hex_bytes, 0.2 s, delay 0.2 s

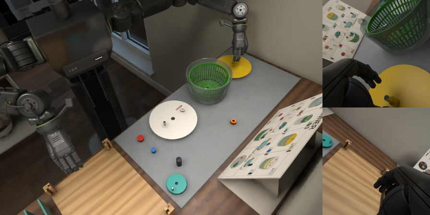R -327 609 331, 0 100 0, 53 0 -85, 59, tips 13 3 105, 18 75 106, 3 75 105, -10 76 102, -24 78 91. L 288 723 897, 0 100 0, 4 0 100, 40, tips 13 -13 104, 20 -66 105, 6 -66 105, -8 -34 55, -18 -33 50. Base. Camera 804, -8 77 64, 100 10 0

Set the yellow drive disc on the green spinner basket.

80080080080080080042F8008008008008008008008008008008008008008008008028028298008008008587FF7D9800800821800801824801800800800800800800800800800
